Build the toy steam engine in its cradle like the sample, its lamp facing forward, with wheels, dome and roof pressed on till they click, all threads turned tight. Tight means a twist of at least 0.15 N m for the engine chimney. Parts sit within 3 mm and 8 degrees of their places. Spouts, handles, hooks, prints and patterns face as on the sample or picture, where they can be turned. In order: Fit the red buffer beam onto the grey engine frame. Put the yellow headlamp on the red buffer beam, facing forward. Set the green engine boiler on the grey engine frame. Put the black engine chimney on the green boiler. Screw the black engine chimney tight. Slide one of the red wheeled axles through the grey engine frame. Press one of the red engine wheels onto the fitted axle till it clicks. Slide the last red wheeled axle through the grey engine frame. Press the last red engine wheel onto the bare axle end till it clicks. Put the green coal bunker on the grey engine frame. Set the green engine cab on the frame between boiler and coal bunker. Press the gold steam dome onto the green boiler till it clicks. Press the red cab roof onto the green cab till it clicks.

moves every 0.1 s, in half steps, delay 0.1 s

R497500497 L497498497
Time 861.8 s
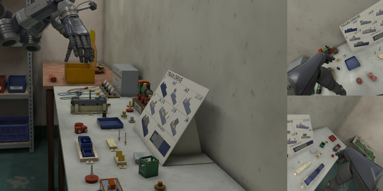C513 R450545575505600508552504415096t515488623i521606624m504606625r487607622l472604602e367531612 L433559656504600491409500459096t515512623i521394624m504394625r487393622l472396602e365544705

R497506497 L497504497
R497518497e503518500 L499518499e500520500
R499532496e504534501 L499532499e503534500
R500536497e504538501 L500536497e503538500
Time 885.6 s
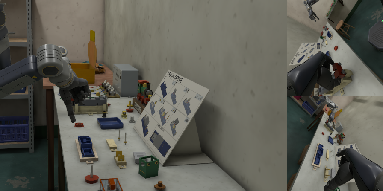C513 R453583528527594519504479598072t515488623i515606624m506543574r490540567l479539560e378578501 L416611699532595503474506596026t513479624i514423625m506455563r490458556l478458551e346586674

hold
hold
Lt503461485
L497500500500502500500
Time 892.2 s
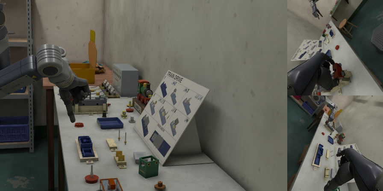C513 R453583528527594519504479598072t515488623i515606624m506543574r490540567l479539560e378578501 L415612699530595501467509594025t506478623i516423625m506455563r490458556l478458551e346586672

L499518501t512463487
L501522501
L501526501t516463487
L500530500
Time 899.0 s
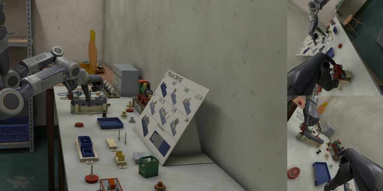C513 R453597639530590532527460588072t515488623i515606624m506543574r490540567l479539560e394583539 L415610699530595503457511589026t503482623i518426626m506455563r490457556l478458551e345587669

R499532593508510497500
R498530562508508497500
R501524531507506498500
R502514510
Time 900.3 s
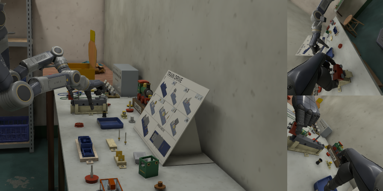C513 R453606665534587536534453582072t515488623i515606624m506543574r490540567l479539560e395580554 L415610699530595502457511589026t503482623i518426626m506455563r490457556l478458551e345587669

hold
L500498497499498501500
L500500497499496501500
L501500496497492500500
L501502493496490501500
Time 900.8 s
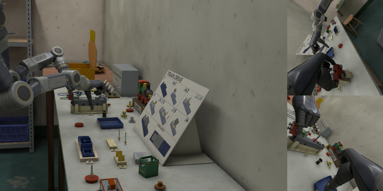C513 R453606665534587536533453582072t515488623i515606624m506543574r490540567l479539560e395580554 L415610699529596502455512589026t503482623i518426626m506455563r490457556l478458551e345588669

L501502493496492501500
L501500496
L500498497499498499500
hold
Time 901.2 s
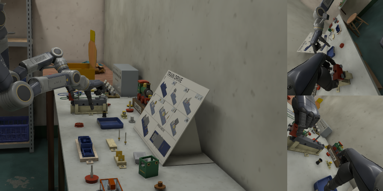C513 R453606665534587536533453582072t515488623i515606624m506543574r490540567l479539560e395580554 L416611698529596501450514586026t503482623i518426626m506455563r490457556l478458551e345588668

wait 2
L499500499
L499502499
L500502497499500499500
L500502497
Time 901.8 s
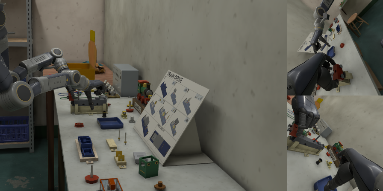C513 R453606665534587536533453582072t515488623i515606624m506543574r490540567l479539560e395580554 L416611698529596501450514585026t503482623i518426626m506455563r490457556l478458551e345588667

L499504499
L497504497
L497508497t506477496
L499510499
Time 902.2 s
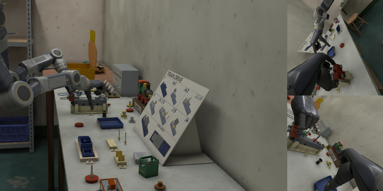C513 R453606665534587536533453582072t515488623i515606624m506543574r490540567l479539560e395580554 L416612698530596500450515585026t503481623i518426626m506455563r490457556l478458551e345588667

L499510499
L499512499
L499514499
L499512496
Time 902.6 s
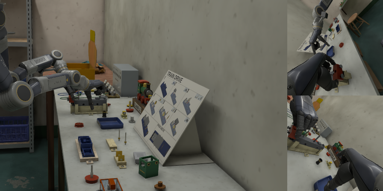C513 R453606665534587536533453582072t515488623i515606624m506543574r490540567l479539560e395580554 L416614698530596500450515585026t503481623i518426626m506455563r490457556l478458551e345588667

L499512496
L499510499
L499508499t507476495
hold
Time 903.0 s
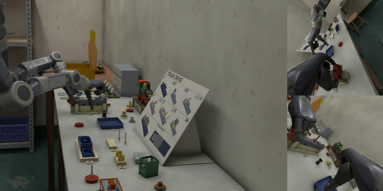C513 R453606664534587536533453582072t515488623i515606624m506543574r490540567l479539560e395580554 L416616698530595500450516585026t502481623i518426626m506455563r490457556l478458551e344589666

L500506497
hold
hold
L499498499t505483497i500518496
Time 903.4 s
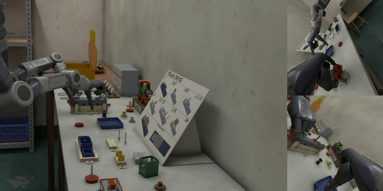C513 R453606665534587536533453582072t515488623i515606624m506543574r490540567l479539560e395580554 L416617698530595500450516585026t502481623i518426626m506455563r490457556l478458551e344589666

L497496500t502494499i500506499
Lt500501500i500499500
Lt500502500i501498500
L499496499503504500500t500503500i501498500
L500496497506508497500t500504500i500497500
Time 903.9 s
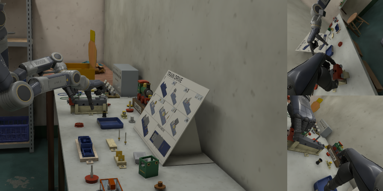C513 R453606665534587536534453582072t515488623i515606624m506543574r490540567l479539560e395580554 L416617699530596500450515585029t502483623i518423626m506455563r490457556l478458551e345589666

L500498497508514497500t506506501i499494500m500501505r500502504l501502503
L500498497511520497500t509504502i498495500m500501506l500502504
L500496497513524498500t510502501i498498499m500500506r500502507l501502506
L500496497511524497500m500500506r500500504l500501504
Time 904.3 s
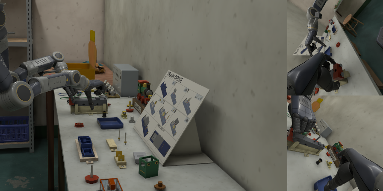C513 R453606665534587536533453582072t515488623i515606624m506543574r490540567l479539560e395580554 L416617699532595503460511591037t507488624i517417626m506456567r490459559l478460553e345588668

L501498496508518497500t504500500i499501500m500500505r500500502
L501500496506510500500m500501504r500500502l501500504
L501500496503506500500r500500502l501500504
Lt501500500r500500502l501500505
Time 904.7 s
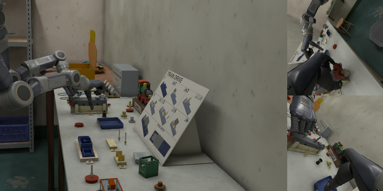C513 R453606665534587536533453582072t515488623i515606624m506543574r490540567l479539560e395580554 L416616699534594504472506596037t514489624i515418625m506456573r490459563l479461557e346587670

L500500497501500501500r500500502
hold
Lr500501501
Lt500496500i499504500l500500499
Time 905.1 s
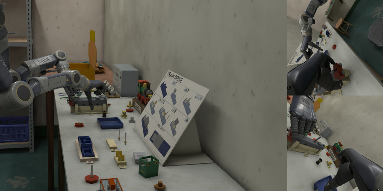C513 R453606664534587536533453582072t515488623i515606624m506543574r490540567l479539560e395580554 L416616699534594505473505596036t515489624i515418626m506457574r490459566l479461562e346587670

Lt500488500i499511500l500500498
Lt500488500i500512500
Lt500496500i501504499
Lt502481496i503519495m500500498r500499498l500500498
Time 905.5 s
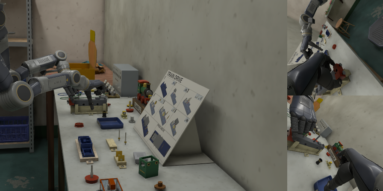C513 R453606665534587536534453582072t515488623i515606624m506543574r490540567l479539560e395580554 L416616699534594505473505596028t515483625i514424626m506457574r490460566l479461560e346587670

Lt503466490i505534489m500500497r500500497l500500497
Lt504458484i505540484m500500497r500500497l501500497
Lt504459485m500500497r500500497l501500497
L497498497t505457484i504542483m500500497r500500497
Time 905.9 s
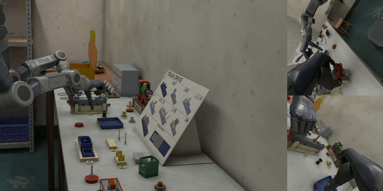C513 R453606665534587536533453582072t515488623i515606624m506543574r490540567l479539560e395580554 L416616699534594505473505596026t515482624i517425625m506457571r490460563l479461558e346587670

Lm500500497r500500497l500500497
Lm500500497r500500497
hold
Lm500500497r500499497l500499498
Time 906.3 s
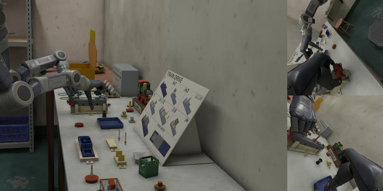C513 R453606665534587536533453582072t515488623i515606624m506543574r490540567l479539560e395580554 L416616699534594505473505596026t515482624i515425625m506457567r490460560l479461554e346587670

hold
L499502499
L499506499m500499498r499499499l500499499
L499510499
L499514499500498503500
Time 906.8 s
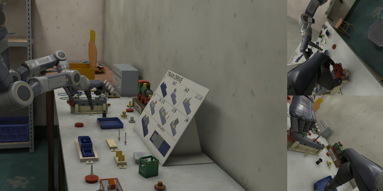C513 R453606664534587536533453582072t515488623i515606624m506543574r490540567l479539560e395580554 L416617699534594505473505596026t516481624i514425625m506456564r490459557l479460552e346587670

L499514499m500499499r500498499l500499499
L499518499
L499522499500500500500
L499524499
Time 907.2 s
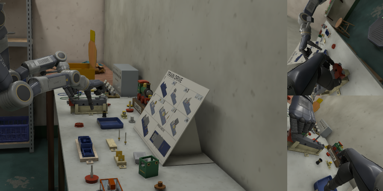C513 R453606664534587536533453582072t515488623i515606624m506543574r490540567l479539560e395580554 L416618699534594505473504596026t514481624i514424625m506455563r490458556l478459551e346587670

L500524497
L500524497
hold
L500500500499500501500
hold
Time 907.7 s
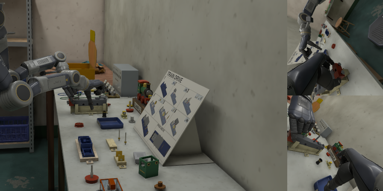C513 R453606664534587536533453582072t515488623i515606624m506543574r490540567l479539560e396580554 L416618699535594506472504596026t513480624i514424625m506455562r490457556l478458551e346587669

L501504499
hold
Lt504459484
hold
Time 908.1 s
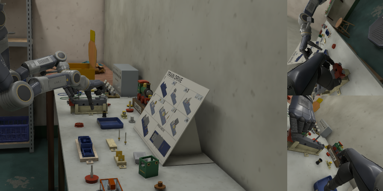C513 R453606665534587536533453582072t515488623i515606624m506543574r490540567l479539560e395580554 L416618699534594506472504596026t515480624i514424625m506455562r490457556l478458551e346587669

R500498492 L499504496499500501500t502476494i504526494
R500494475500498500500 L499502496t500498500i500503500
R500488448497496500500 Lt501501500i500498500
R501480418494496500500 Lt501502500i500497500
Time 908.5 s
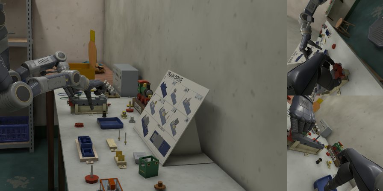C513 R453606662534587536533453582072t515488623i515606624m506543574r490540567l479539560e395581552 L416618699534594505472505596027t514481624i514423625m506455562r490457556l478458551e346587669

R501472398493494502500 L500492497t501503500i500497500
R501468387493492502500 L499474499t501508500i500494500m500501502r500501502l500501501
R502466383492490500500 L507450498501492501500t501510500i500494500m500501507r500503503l500501504
R501466381492490500500 L524426495501474501500t501506500i501497500m500502507r500502506l500501503
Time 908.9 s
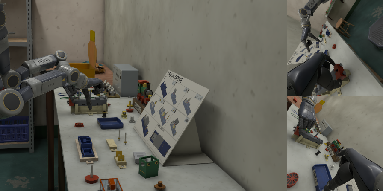C513 R453600641532588534530457585072t515488623i515606624m506543574r490540567l479539560e390584538 L416615699533594505472505596034t514486624i514419625m506455563r490457556l478459551e346587670

R501468381492490500500 L547418492503456500500t500501500m500501507r500500504l501501505
R501468381490490502500 L572432489503446500500m500500505r500500503
R502468380490490502500 L587452487501440501500m500500504r500500502l500500503
R505468380490490502500e489496462 L596468487501438501500r500500502l500500502
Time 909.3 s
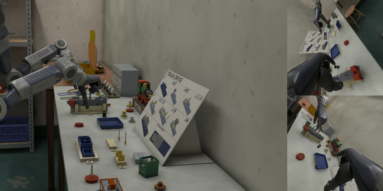C513 R453593616530590531523462590072t515488623i515606624m506543574r490540567l479539560e382587528 L426600698529594516446503584040t515491624i515416625m506457572r490459562l478460556e350586671

R503470381489490500500e496492460 L597482488503440500500m500500501r500500502
R502472380490490499500e499490460 L596494490503442500500r500500502
R502472380492490500500e502488460 L593502490503444500500r500500502l501500501
R502474380489490500500 L590510490503446500500
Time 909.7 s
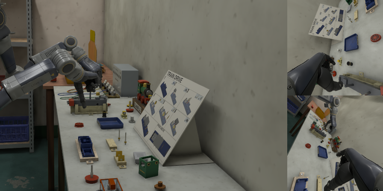C513 R453587589528592527516468593072t515488623i515606624m506543574r490540567l479539560e379586520 L448595696517594528414501551040t515491624i515416625m506457574r490459564l478460558e358585671

R502480383487488499500 L586518491503446500500r500501501
R502488385489488500500 L585526493503448500500l500501501
R502498405490490499500 L581536494503450500500
R502510441493492499500 L575546494501450501500
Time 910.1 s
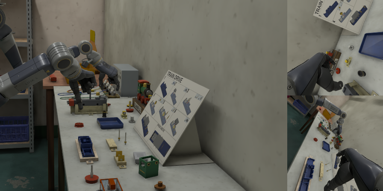C513 R453582564527594522508475597072t515488623i515606624m506543574r490540567l479539560e380583512 L467599693504594533401500513040t515491624i515416625m506457574r490460566l479461559e370580670

R499514472494496500500 L565560496501452501500
R498506490 L552574498503458500500
L534576499501466499500
L516560501500478500500
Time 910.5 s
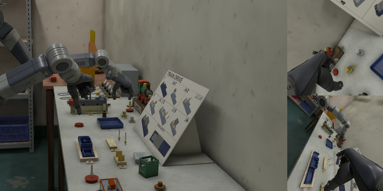C513 R454584555527594519504479598072t515488623i515606624m506543574r490540567l479539560e379582509 L482611692491594533403499477040t515491624i515416625m506457574r490460566l479461560e383574666

L501536501501490501500
L496516501501496499500
hold
hold
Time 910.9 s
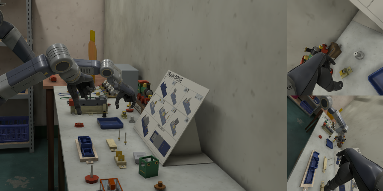C513 R453584555527594519504479598072t515488623i515606624m506543574r490540567l479539560e379582509 L484620691488594532406499467040t515491624i515416625m506457574r490460566l479461560e387571663

hold
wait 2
R496500501 L496500501
hold
hold
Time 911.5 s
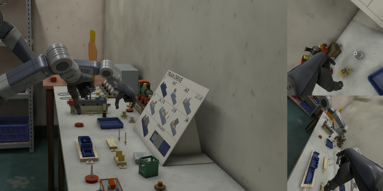C513 R453584555527594519504479598072t515488623i515606624m506543574r490540567l479539560e379582509 L484621692488594532406499467040t515491624i515416625m506457574r490460566l479461560e386572664

hold
Le504492510
Le503488523
Le502486530
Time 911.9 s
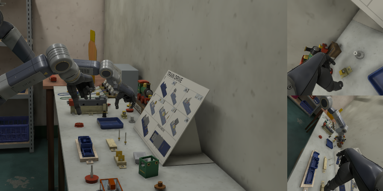C513 R453584555527594519504479598072t515488623i515606624m506543574r490540567l479539560e379582510 L484621692488594532406499467040t515491624i515416625m506457574r490460566l479461560e386571664

Le505484530
L499498501500500500500e506482528
Le505480527
Le505478527
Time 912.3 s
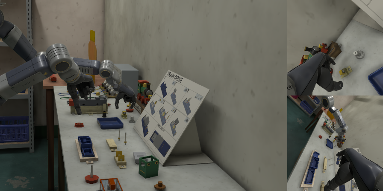C513 R453585555527594519504479598072t515488623i515606624m506543574r490540567l479539560e379582510 L484621692488594532406499467040t515491624i515416625m506457574r490460566l479461560e386568671

Le506478525
Le506480523
hold
hold
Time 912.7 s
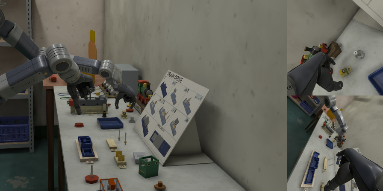C513 R453585555527594519504479598072t515488623i515606624m506543574r490540567l479539560e379582510 L484621692488594532406499467040t515491624i515416625m506457574r490460566l479461560e387564677

hold
L497502500500502500500t500492500i500509500
L497510500500504500500t500488500i500512500
L497520500500504500500t500489500i500512500
L497526500500504497500t500491500i500505500
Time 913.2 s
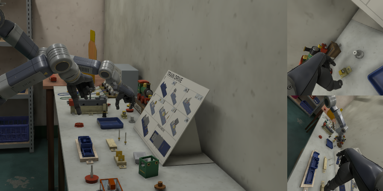C513 R453584555527594519504479598072t515488623i515606624m506543574r490540567l479539560e379582510 L484621692488594532405499468034t515487624i515421625m506457574r490460566l479461560e387564677

L497522500t500498500i500504500
L497514500500502500500t500498500
L499506499t501498500i501504500
Lt502484496i502516496m500500498r500499498l500499498
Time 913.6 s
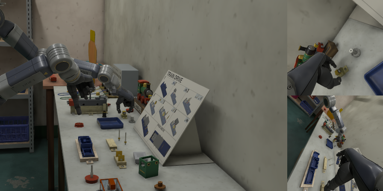C513 R453584555527594519504479598072t515488623i515606624m506543574r490540567l479539560e379582510 L484627692490594533405500470020t515478624i515430625m506457574r490460566l479461560e386565676

Lt500496499i500505499m500499500r500499500l500500499
Lt500502501i499496501m500500501
Lt499508502r500500501l501500501
hold
